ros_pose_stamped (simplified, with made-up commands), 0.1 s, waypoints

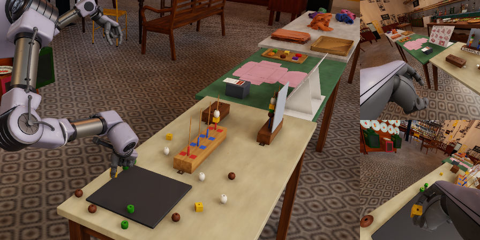R 236 -303 89, -20 14 -97, 68 74 -3, 9, tips 14 29 124, 22 63 125, 5 44 65, -12 42 57, -27 38 53. L 549 400 333, 4 -37 -93, -97 -23 6, 18, tips 15 -24 124, 22 -69 126, 5 -44 74, -11 -40 66, -27 -38 59. Base. Camera -239 -1398 857, 50 75 -43, 85 -53 6
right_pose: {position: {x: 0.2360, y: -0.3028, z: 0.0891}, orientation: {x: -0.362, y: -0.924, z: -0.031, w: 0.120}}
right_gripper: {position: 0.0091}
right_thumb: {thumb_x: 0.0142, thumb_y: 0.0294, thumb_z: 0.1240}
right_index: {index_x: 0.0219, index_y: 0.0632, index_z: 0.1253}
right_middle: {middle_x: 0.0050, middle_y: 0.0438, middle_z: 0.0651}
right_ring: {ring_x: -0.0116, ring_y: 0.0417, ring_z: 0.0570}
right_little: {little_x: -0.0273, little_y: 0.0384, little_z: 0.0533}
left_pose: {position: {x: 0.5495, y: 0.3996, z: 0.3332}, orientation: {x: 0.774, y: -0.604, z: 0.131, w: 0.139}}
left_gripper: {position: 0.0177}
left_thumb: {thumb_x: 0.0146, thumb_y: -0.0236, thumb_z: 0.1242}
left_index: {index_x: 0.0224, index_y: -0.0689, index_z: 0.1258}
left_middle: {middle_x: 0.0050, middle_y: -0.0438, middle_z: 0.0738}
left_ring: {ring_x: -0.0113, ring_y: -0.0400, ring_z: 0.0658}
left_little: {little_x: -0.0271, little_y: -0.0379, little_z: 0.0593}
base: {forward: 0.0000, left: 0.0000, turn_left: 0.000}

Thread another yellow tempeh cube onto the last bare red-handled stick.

right_pose: {position: {x: 0.2997, y: -0.3042, z: 0.1268}, orientation: {x: -0.381, y: -0.916, z: -0.034, w: 0.118}}
right_gripper: {position: 0.0000}
right_thumb: {thumb_x: 0.0158, thumb_y: 0.0363, thumb_z: 0.1225}
right_index: {index_x: 0.0210, index_y: 0.0558, index_z: 0.1232}
right_middle: {middle_x: 0.0050, middle_y: 0.0438, middle_z: 0.0631}
right_ring: {ring_x: -0.0115, ring_y: 0.0418, ring_z: 0.0565}
right_little: {little_x: -0.0271, little_y: 0.0386, little_z: 0.0529}
left_pose: {position: {x: 0.5490, y: 0.3998, z: 0.3325}, orientation: {x: 0.771, y: -0.609, z: 0.128, w: 0.137}}
left_gripper: {position: 0.0178}
left_thumb: {thumb_x: 0.0147, thumb_y: -0.0245, thumb_z: 0.1242}
left_index: {index_x: 0.0222, index_y: -0.0689, index_z: 0.1258}
left_middle: {middle_x: 0.0050, middle_y: -0.0438, middle_z: 0.0739}
left_ring: {ring_x: -0.0115, ring_y: -0.0403, ring_z: 0.0649}
left_little: {little_x: -0.0272, little_y: -0.0376, little_z: 0.0588}
base: {forward: 0.0000, left: -0.0001, turn_left: 0.000}
